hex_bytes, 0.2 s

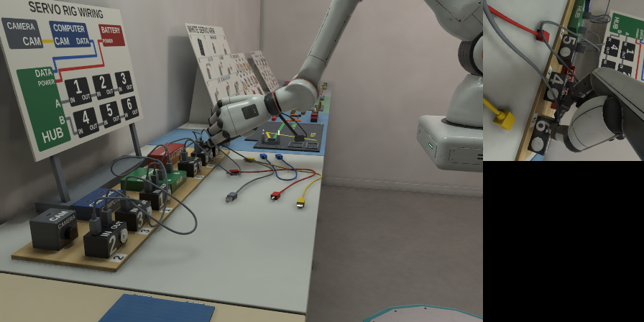R -76 283 1199, -58 50 64, -74 0 -68, 0, tips 29 49 177, 31 82 177, 8 53 98, -14 52 85, -30 52 79. Base. Camera 344, 0 28 96, 100 -1 0

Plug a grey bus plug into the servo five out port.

7E28027E280F7F87F8FFF800800800800800800800800800800800800800800800800800800
